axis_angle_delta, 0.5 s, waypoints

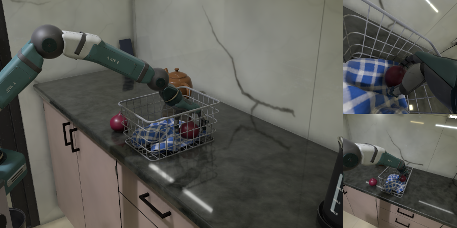R 396 -591 47, 12 5 -99, 31 -95 -1, 67, tips 15 6 124, 21 88 125, 4 88 125. Camera -939 -776 674, 91 17 -39, 18 -98 -2

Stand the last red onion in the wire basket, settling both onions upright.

position: 0.0 0.0 -0.1; rotation: 0.80 0.60 -0.01 0.1; gripper: 7.8; thumb: 0.0 -0.5 0.0; index: 0.0 0.5 0.0; middle: 0.0 0.5 0.0
